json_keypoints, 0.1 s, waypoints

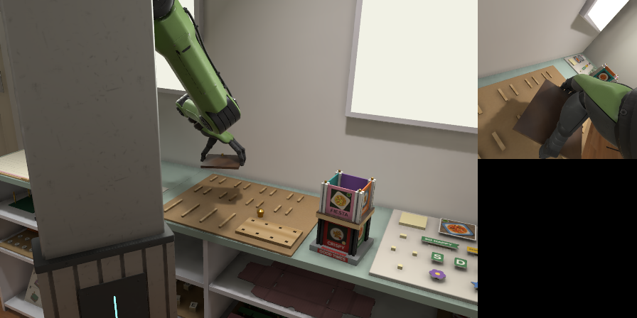R 325 -472 159, -2 -1 -100, -56 -83 2, 96, tips 15 -22 118, 21 114 119, 4 114 121, -12 113 118. Base. Camera -924 113 685, 83 -43 -35, -45 -89 1
{"arm": {"points": [327.6, -471.2, 278.9, 357.7, -424.4, 157.8, 292.9, -520.6, 160.0], "thumb": [14.8, -21.5, 117.7], "index": [20.9, 114.2, 119.5], "middle": [3.8, 113.6, 121.2], "ring": [-12.1, 113.4, 118.1]}, "base": [0.0, 0.0, 0.000]}

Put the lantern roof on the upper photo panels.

{"arm": {"points": [367.6, -494.4, 318.7, 390.1, -444.5, 197.2, 339.3, -548.7, 200.3], "thumb": [13.9, -15.2, 119.5], "index": [21.1, 107.8, 122.0], "middle": [4.0, 110.6, 121.8], "ring": [-12.2, 109.8, 119.9]}}
